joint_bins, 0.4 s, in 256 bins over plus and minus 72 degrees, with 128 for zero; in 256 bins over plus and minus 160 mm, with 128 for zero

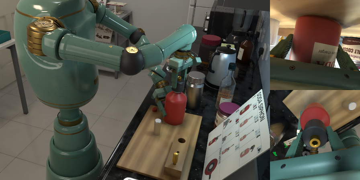R joints 85 11 -79 71 -141 119 53, 522 -45 209, 0 0 -100, -57 -82 0, 51. L joints 60 24 -94 83 -159 14 -144, 521 -42 59, 48 -74 -48, 84 54 1, 92. Torso joints 448. Base. Camera 465 -1059 740, -11 86 -50, 99 15 4

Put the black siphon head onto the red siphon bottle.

127 128 130 128 126 130 209 95 128 128 128 129 128 128 128 190 127 128 128 128
